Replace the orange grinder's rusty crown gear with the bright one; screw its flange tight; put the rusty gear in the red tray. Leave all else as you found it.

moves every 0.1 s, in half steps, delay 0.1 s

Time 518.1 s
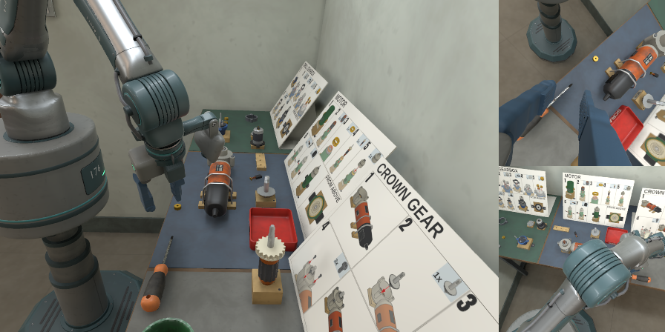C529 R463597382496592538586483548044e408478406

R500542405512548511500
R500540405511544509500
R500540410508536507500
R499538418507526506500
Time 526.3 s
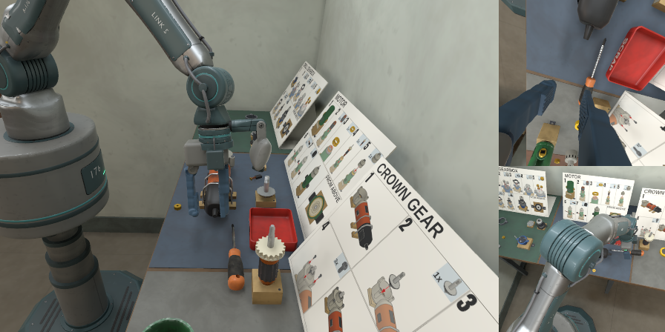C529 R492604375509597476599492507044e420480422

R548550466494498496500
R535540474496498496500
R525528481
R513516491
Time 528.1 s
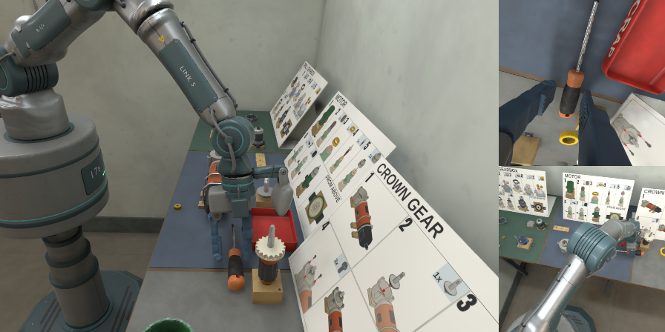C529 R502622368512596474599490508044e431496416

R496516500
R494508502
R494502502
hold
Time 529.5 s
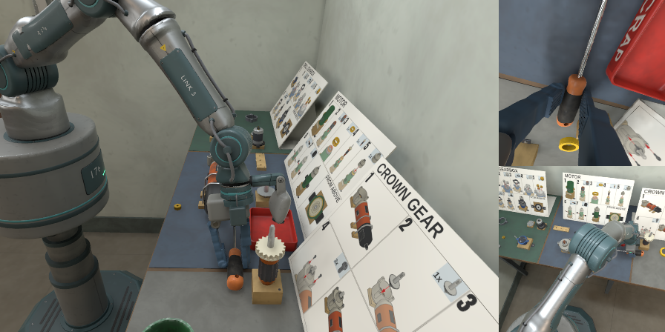C529 R502626368512596473599490508030e432498415

R504488502
R504486504500504500500
R498484508500510500500
R490486512500516500500
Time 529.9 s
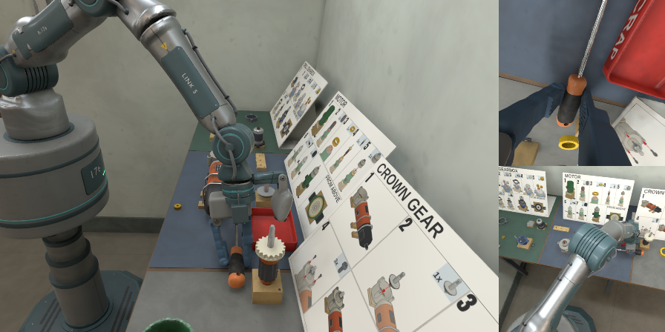C529 R502625368512596473599490506030e432498416

R478488514500522500500
R468494516500528500500
R465496518498532500500
R463496514498532500500
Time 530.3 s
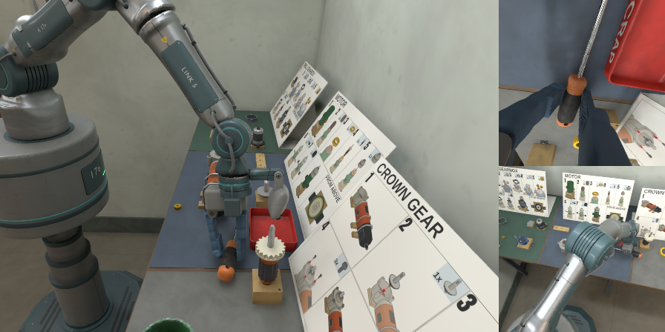C529 R497623371506596471598489486030e431495418

R461496507500532502500
R457496493500532502500
R456498484500532500500
R454498478500530500500
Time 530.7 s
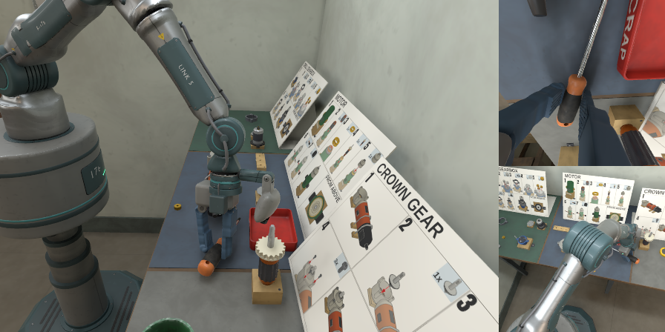C529 R489623370499596470593490464030e429493418

R453496476500530500500
R453496476500532500500
R454498480500530500500
R458500482498526501500
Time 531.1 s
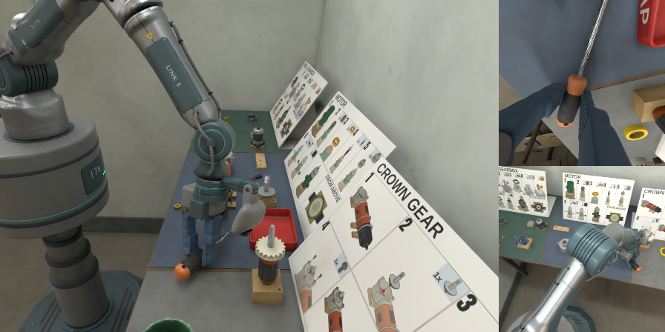C529 R481623365494596472584489447030e427492415

R466502487498520501500
R477506493500514500500
R487508497500508500500
R494506500
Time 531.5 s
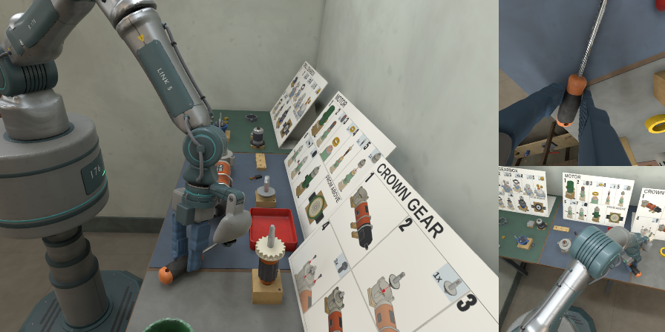C529 R475625363490596472576490436030e426492412

R499504501
hold
hold
hold
R499496501500500500514
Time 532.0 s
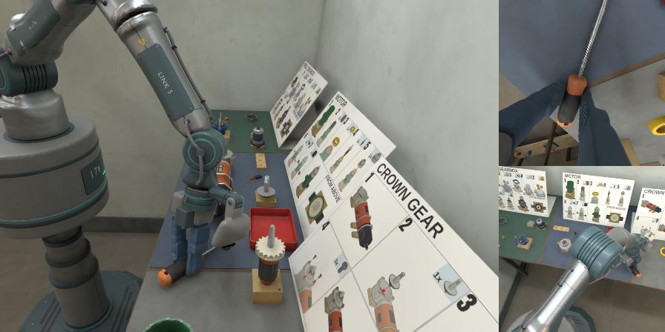C529 R475626362490596472576490436030e426493412

hold
hold
hold
hold
R499494501
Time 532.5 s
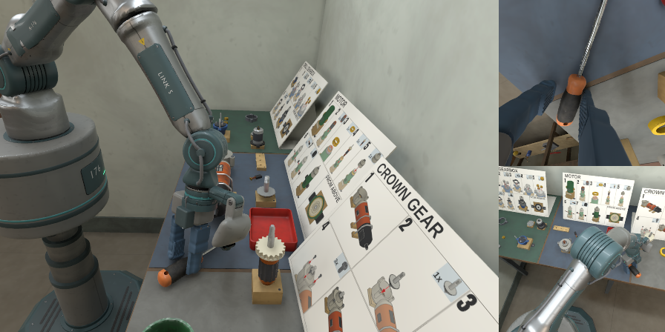C529 R475626362490596472576490436044e426493412

R500492500503500497500
R499490499507500493500
R497490497513498488500
R496490498521496484500
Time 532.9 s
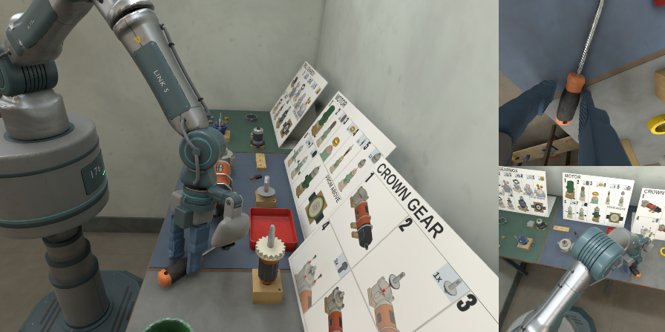C529 R475625362494597477576490435044e424492410

R496490498527496479500
R493490498529498475500
R493488498529498475500
R493490498529496475500
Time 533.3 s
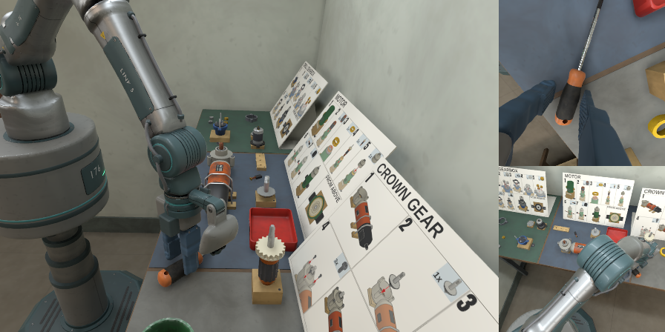C529 R474623361509599496576490435044e417489403

R496490498529496475500
R493490498529496473500
R493488498529496473500
R493488498531496475500
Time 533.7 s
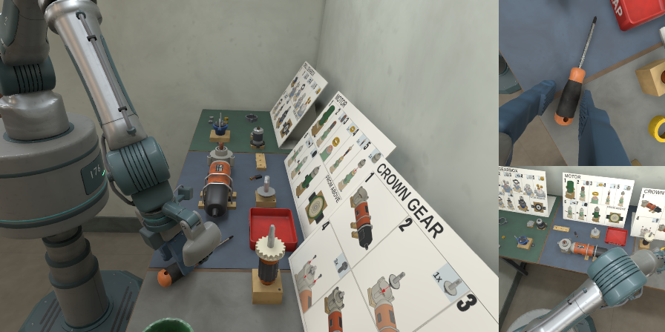C529 R473622360527595516576490435044e411490395

R494486499530496476500
R494486499528496475500
R494486499530496474500
R492488499530496474500
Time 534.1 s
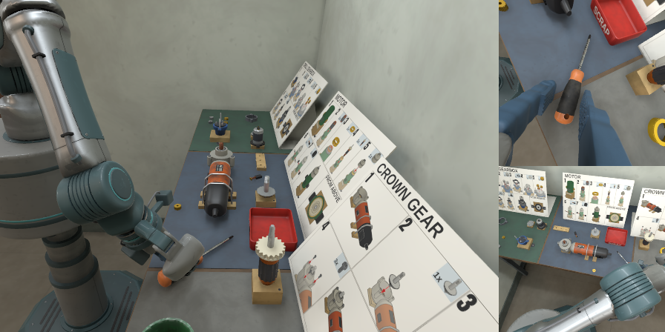C529 R472620360539586533576490436044e407493389

R492486496529496475500
R492484496528498474500
R493486497527498476500
R492490499524496478500
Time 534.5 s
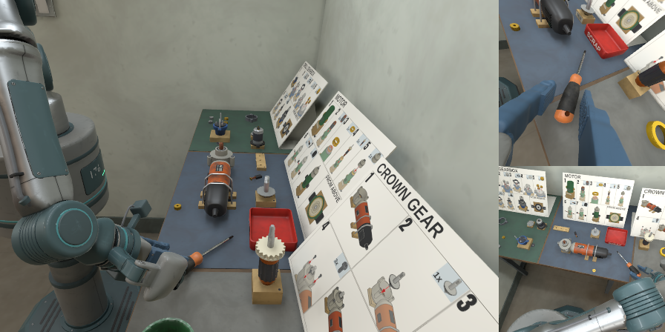C529 R471617358553567552576490435044e402503378

R493492500519496485500
R496494501512498489500
hold
hold
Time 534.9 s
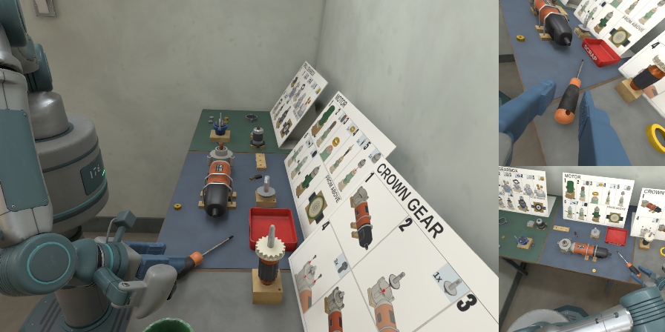C529 R470616358557557559576490436044e400508374

hold
hold
R499506503500502500500
R502514503500504500500
R504522507502504499500
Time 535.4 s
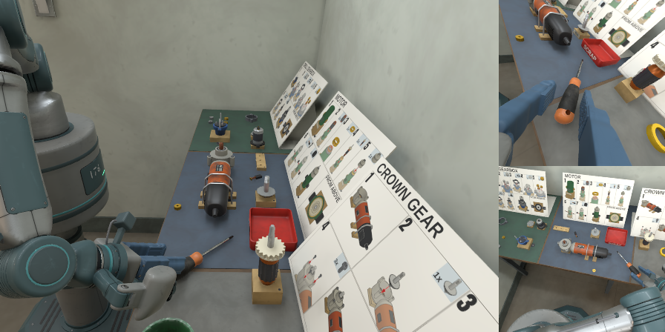C529 R471618358558557558575490435044e400509374

R507526507500504500500
R504526507500504500500
R501520509
R497512507
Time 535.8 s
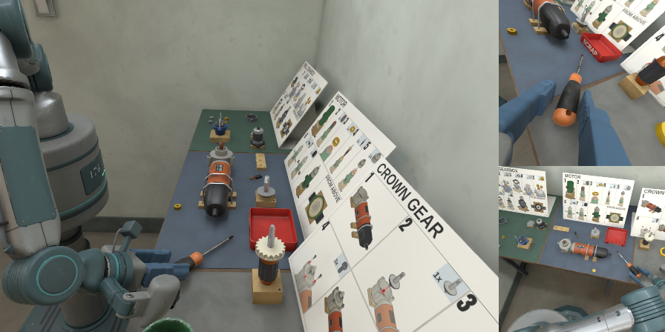C529 R472623359559557557574490433044e402512373

R498504504
hold
hold
R497496502500500500460
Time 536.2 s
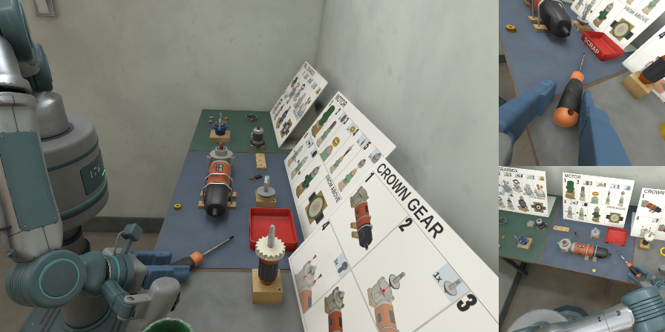C529 R472624360559557557574490433044e402514373

R497496502500500500460
R498498501500500500460
hold
hold
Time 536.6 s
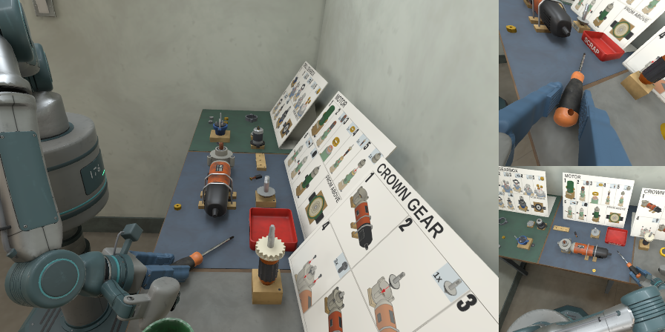C529 R472624360559557557574491433033e402514373

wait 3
R498494501
R498490501
R498482504
R498474504
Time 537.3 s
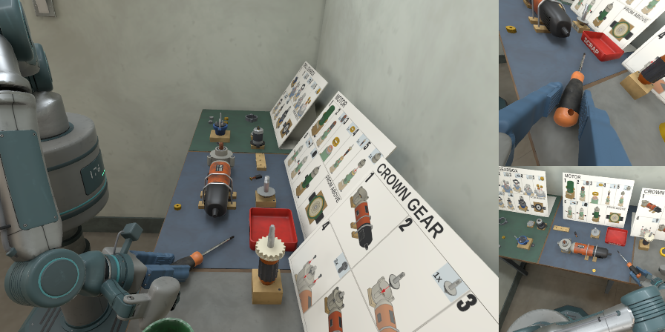C529 R472623360559557557573490433033e402512373

R497464502
R498456501
R498448501
R499444506498498501500
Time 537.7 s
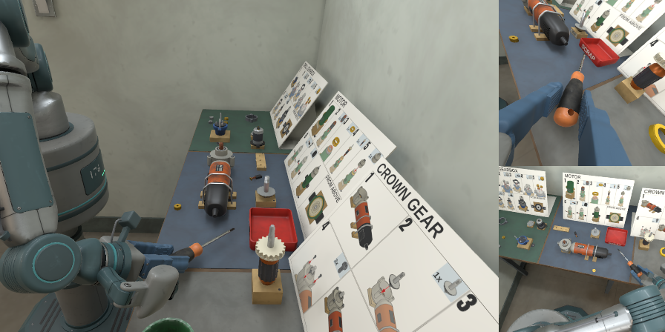C529 R472617360559557557573490433033e401508375

R500440514492496503500
R503436525485494506500
R507434542475490510500
R513432556468488514500
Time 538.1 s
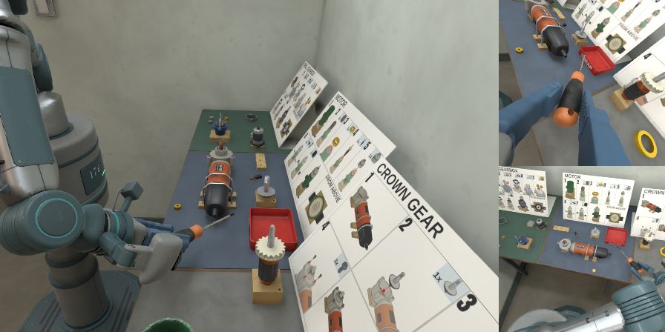C529 R473603364555565552576487437033e400492384

R515434568464486517500
R517434575462486519500
R517438579462484518500
R518440581462484517500
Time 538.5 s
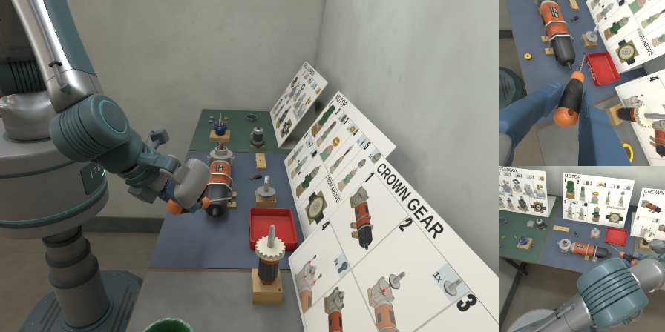C529 R477590379541583537584481449033e400473405

R521444583462486518500
R521446585463486516500
R522450588465486516500
R520454589466486517500
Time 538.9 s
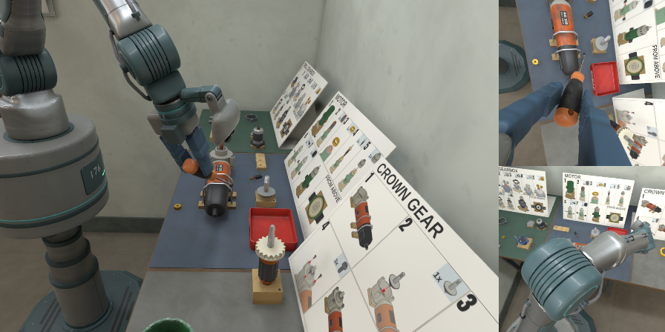C529 R481580396528595516591480463033e399462426

R521456590465488516500
R521460592465488515500
R520464594467488514500
R520468594467488515500
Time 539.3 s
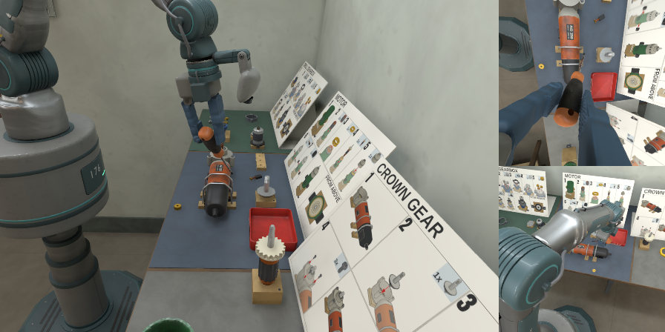C529 R486573413517598497595482475033e398458438

R520470594467488515500
R520474596466488514500
R520478598468488515500
R517480598468488516500
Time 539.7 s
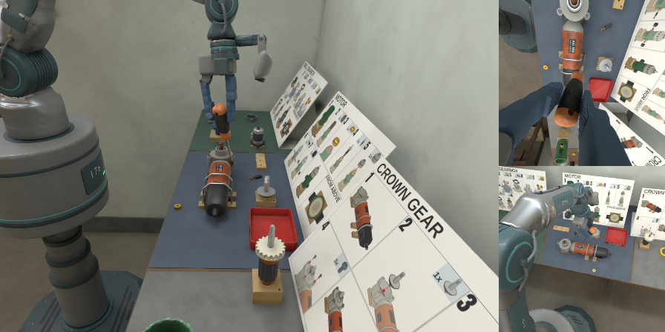C529 R491567435507596471599489488033e403459454

R517484599468488515500
R516486597469488512500
R510492589475490510500
R505496578483494509500
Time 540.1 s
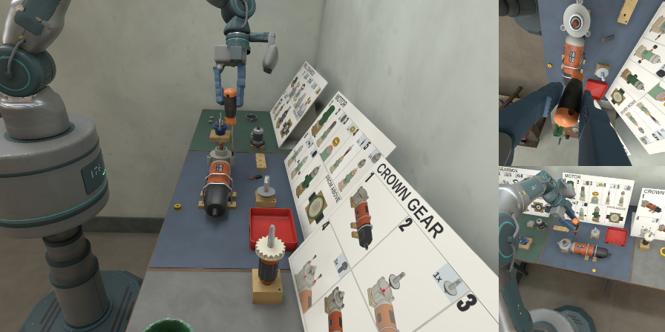C529 R494565455502588452600497498033e410465468

R502500558490496506500
R501502538496498502500
R498504518
R496504506500500500500
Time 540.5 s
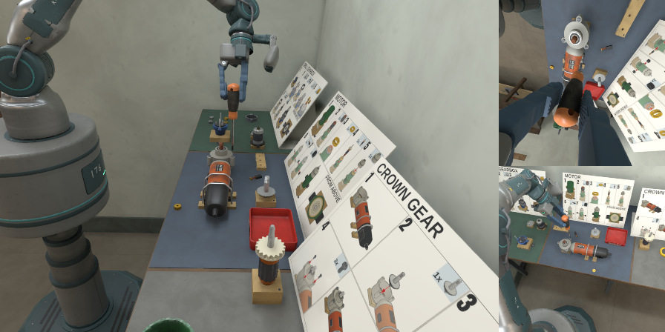C529 R495565464501585447600499500033e413468473

hold
hold
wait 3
R498498496
R498498494
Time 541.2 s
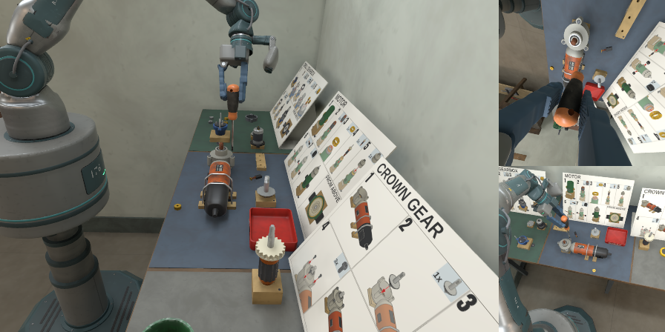C529 R495566464500585447600499500033e413468474

hold
hold
hold
R498498500500494500500
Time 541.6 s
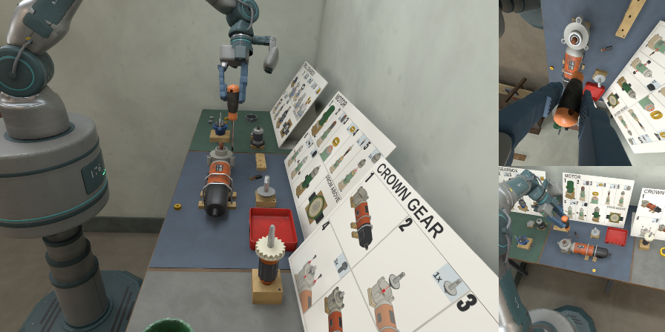C529 R495566464500585447600499500033e413468473

R498502502500488500500
R496506504500478500500
R498510508500470500500
R497510508502470500500
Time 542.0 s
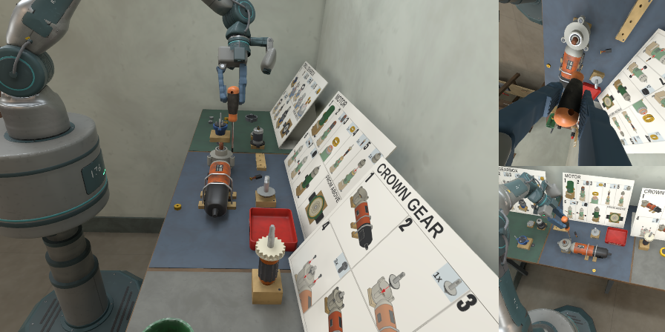C529 R495568465508585448599500514033e411467474

R497512506502474500500
R497512504502482498500
R498510501500490498500
R498508499
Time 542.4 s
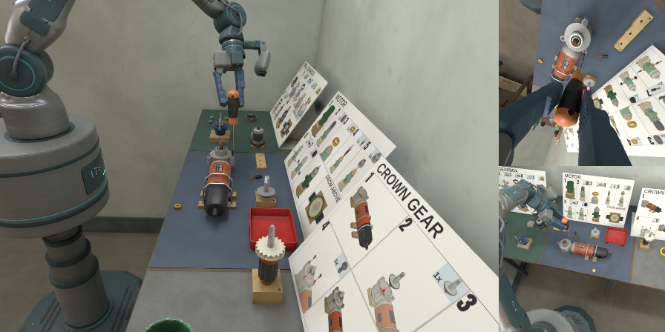C529 R495571466515585450596499527033e408465473

R498508499
R499506498
R498506499502500501500
R498506499508500502500
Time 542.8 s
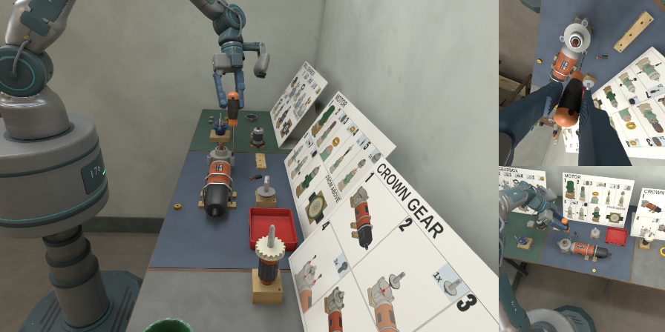C529 R495572466515585450596499528033e409465474

R496506499513500504500
R496508501525500507500
R495508503533500508500
R495508503539500509500
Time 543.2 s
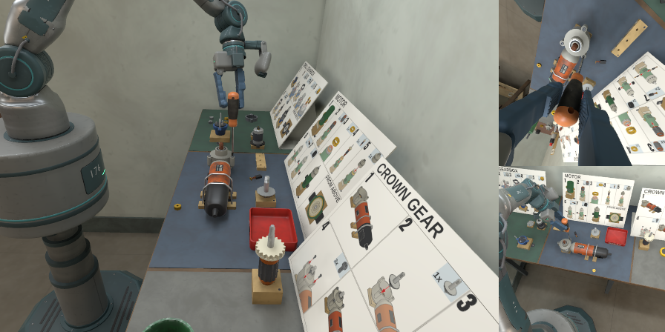C529 R495572466511592461596500528033e408464470

R497508503541502510500
R497506503541502510500
R497506503539500509500
R497506503537500509500
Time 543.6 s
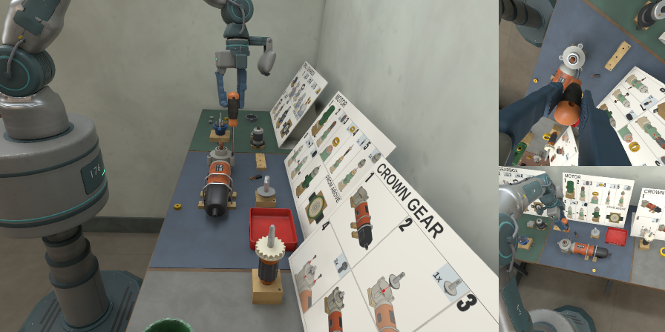C529 R494572467504598483596500528032e409464465

R496504505533500507500
R499504504524500503500
hold
hold
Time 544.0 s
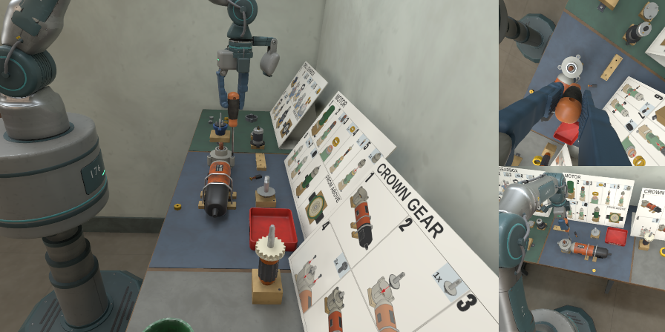C529 R494571467499600500596501528031e410464460

hold
R493504508504454499500
R488504513504406499500
R483504515504382500500
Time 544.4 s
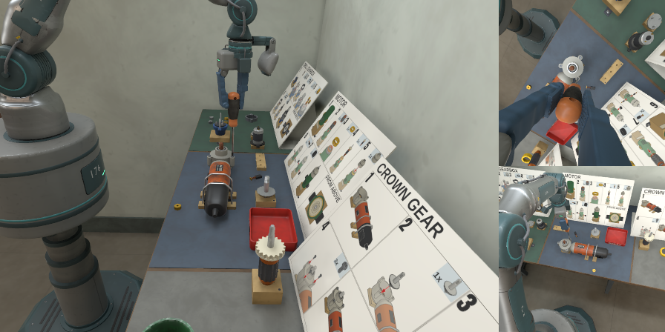C529 R493571468499600500583501556031e410464460

R481504511504380501500
R479504507507380502500
R479504504507380503500
R478504499505380502500
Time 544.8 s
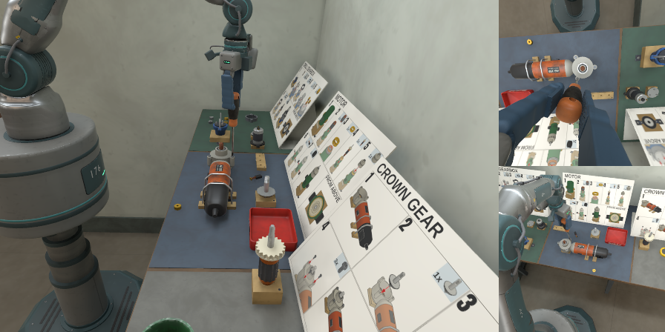C529 R491571469499600499523501597031e408463461

R479504497504380503500
R481504492504382504500
R485504489503382505500
R487504486502380505500
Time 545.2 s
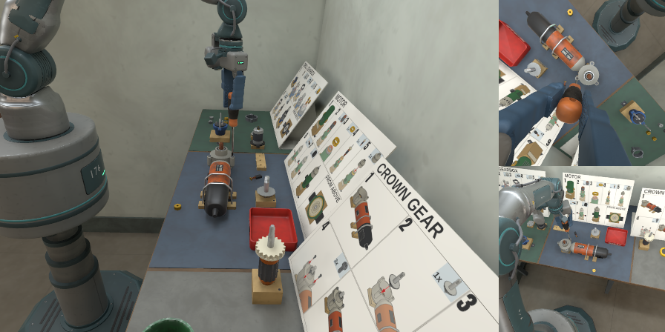C529 R488571467500600498434501575031e405461460

R489504485502380504500
R493504483501380504500
R496504482499380503500
R501504484498380502500
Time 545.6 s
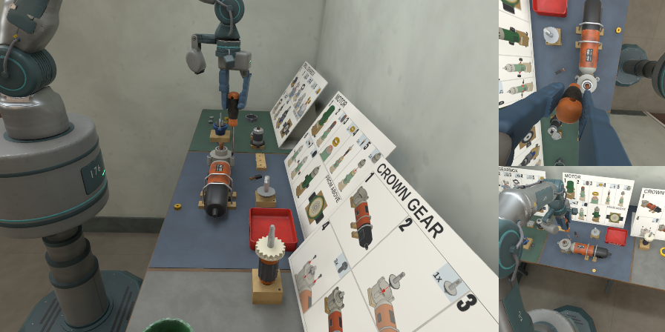C529 R487571464501600498400500499031e404460459

R504504484498380502500
R509504488498380502500
R511504490497380501500
R513504492498380499500
